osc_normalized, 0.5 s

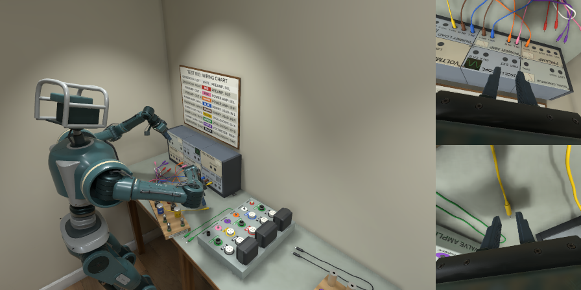R 514 -154 862, 24 -10 -97, 38 93 0, 28. L 531 206 1119, 50 0 -87, -2 100 -1, 28. Base. Camera -146 -1116 1779, 56 70 -44, 77 -64 -2

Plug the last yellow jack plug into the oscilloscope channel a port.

[0.070, -0.030, -0.257, 0.000, 0.000, -0.074, 0.50, 0.000, 0.000, 0.000, 0.000, 0.000, 0.000, 0.48, 0.000, 0.000, 0.000]
